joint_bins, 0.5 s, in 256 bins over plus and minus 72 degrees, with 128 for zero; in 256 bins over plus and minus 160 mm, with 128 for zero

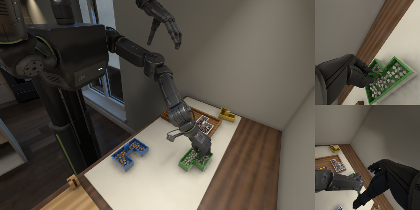R joints 151 18 -115 107 108 -68 81, 446 0 452, 0 0 -100, 100 0 0, 81, tips 13 -10 103, 18 89 104, 3 90 105, -11 90 102, -24 88 86. L joints 75 -7 -105 47 46 -55 50, 645 -58 58, 10 29 -95, -94 35 1, 3, tips 12 -30 105, 21 -45 106, 4 -46 105, -8 -34 50, -17 -31 48. Torso joints 833. Base. Camera 584 -480 534, -25 80 -54, 95 32 4

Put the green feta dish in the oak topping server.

128 128 128 128 128 128 128 255 128 128 128 128 128 128 128 128 128 128 128 128 128 128 128 136 153 145 167 126 116 114 0 128 128 128 128 128 128 128 128 128 128 128 128 128 128 128 128 128 128 128
